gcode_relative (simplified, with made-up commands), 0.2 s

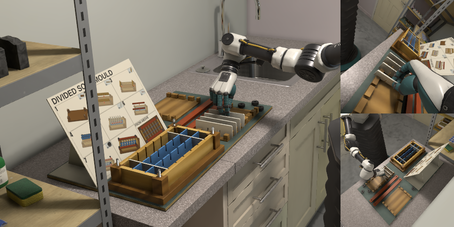R 438 -518 66, 2 4 -100, 38 93 4, 0, tips 15 39 124, 24 54 125, 6 54 125, -10 40 64, -21 39 58. Base. Camera 328 1241 815, 16 -91 -39, -99 -15 -6

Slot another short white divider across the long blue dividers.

G91 G1 X3.0 Y3.3 Z20.7
M100 (thumb) 0.0 2.1 -1.1
M100 (index) -0.3 -1.1 -0.7
M100 (middle) -0.2 -1.0 -0.5
M100 (ring) 0.0 0.0 -1.4
M100 (little) 0.3 1.0 -1.7
